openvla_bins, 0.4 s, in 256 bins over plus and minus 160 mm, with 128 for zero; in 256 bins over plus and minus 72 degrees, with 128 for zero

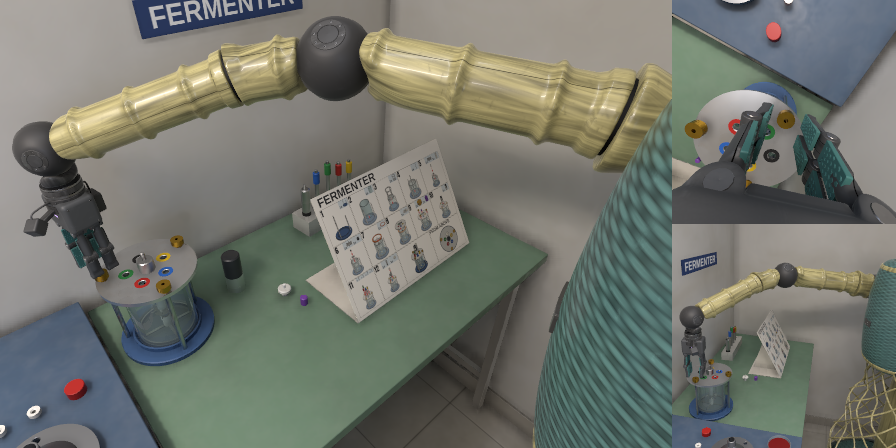R -457 66 850, 3 80 59, -79 -35 51, 39. Base. Camera 784, -2 -80 -59

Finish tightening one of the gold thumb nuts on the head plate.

125 131 131 127 121 122 90 128 128 128
